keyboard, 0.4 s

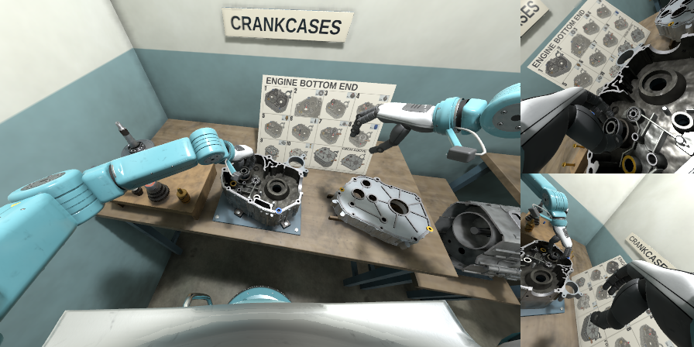R 269 301 339, -19 96 22, -62 -29 73, 46, tips 15 16 124, 21 77 125, 4 77 125. L -56 480 383, -2 100 4, -58 2 -82, 33, tips 16 -22 124, 24 -69 125, 6 -71 125. Base. Camera 604, 0 79 61, 100 0 0

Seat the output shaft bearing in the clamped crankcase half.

R> a1 f2 s1 k2 e1 z7 thumb 0 -4 0 index 0 4 0 middle 0 4 0 L> r8 x15
